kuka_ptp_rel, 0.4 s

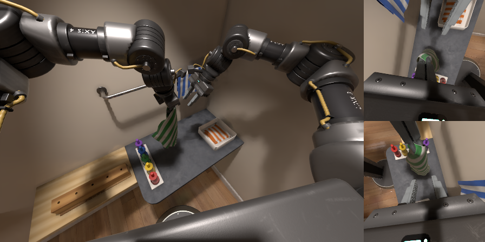R joints 99 36 -88 96 -66 22 47, 564 -134 405, 2 54 -84, 93 29 21, 36. L joints 113 0 -99 99 -71 -2 118, 537 -53 416, 38 -18 -91, -89 -34 -31, 2. Torso joints 879. Base. Head -11 49. Camera 127 -16 772, 65 -13 -75, -20 -98 0

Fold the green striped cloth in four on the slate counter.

R: PTP_REL {A1 0.86, A2 0.81, A3 -0.35, A4 -1.47, A5 -1.11, A6 1.72, A7 -1.87}
L: PTP_REL {A1 0.02, A2 -0.08, A3 0.00, A4 -0.04, A5 -0.02, A6 0.01, A7 0.04}
L: GRIP(0.4)
